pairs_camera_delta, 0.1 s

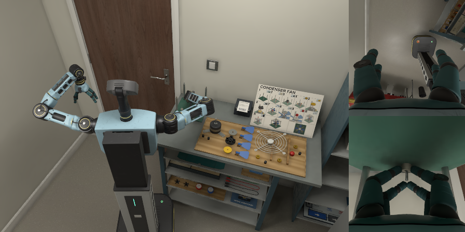R 160 -130 2200, 24 5 97, -95 -18 24, 15, tips 19 -17 129, 19 14 128, -19 7 126, -19 -7 126. L -576 -108 1812, 3 73 68, 100 -1 -3, 112, tips 19 66 131, 19 -66 131, -19 -66 131, -19 66 131. Base. Camera 1457, -4 -73 -69

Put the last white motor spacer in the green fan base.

R: position x=+0 y=+0 z=+0 grip=+17 thumb thumb_x=+0 thumb_y=-8 thumb_z=+3 index index_x=+0 index_y=+11 index_z=+4 middle middle_x=+0 middle_y=+16 middle_z=+6 ring ring_x=+0 ring_y=-16 ring_z=+6 | L: position x=+0 y=+0 z=+0 rotation rx=+0.1 ry=+0.0 rz=+0.0 ring ring_x=+0 ring_y=+0 ring_z=+0 | base forward=+0 left=+0 turn_left=+0.0
